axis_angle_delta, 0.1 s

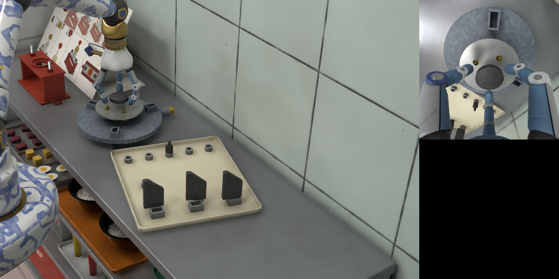R 565 196 109, 1 -1 -100, 98 -19 2, 65, tips 0 -41 146, 35 20 147, -36 20 147. Base. Camera -466 -1195 1040, 60 60 -53, 72 -69 4

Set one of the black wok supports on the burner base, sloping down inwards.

position: -0.2 -0.3 1.7; rotation: -0.01 -0.07 -1.00 0.5; gripper: 6.1; thumb: 0.0 0.4 0.0; index: -0.3 -0.3 0.0; middle: 0.4 -0.2 0.0
base: 0.0 0.0 0.0
